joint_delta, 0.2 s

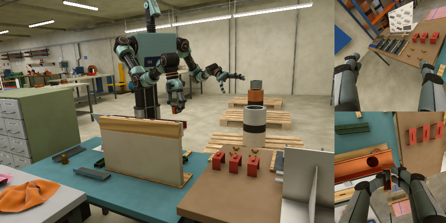R joints 44 0 72 1 -107 -18, 646 -227 372, 14 3 -99, 94 32 14, 0, tips 0 -6 144, 12 6 146, -12 6 146. L joints -15 35 130 16 -43 76, 536 288 426, 91 -14 -39, -34 -79 -52, 126, tips 0 75 145, 12 -74 147, -12 -74 147. Torso joints 877. Base. Camera 1501 -826 614, -82 52 -23, 55 84 -6

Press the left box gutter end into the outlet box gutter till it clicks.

R536465384464536429500t500521488i500481490m500481490 L499501502499500501500 B500500500
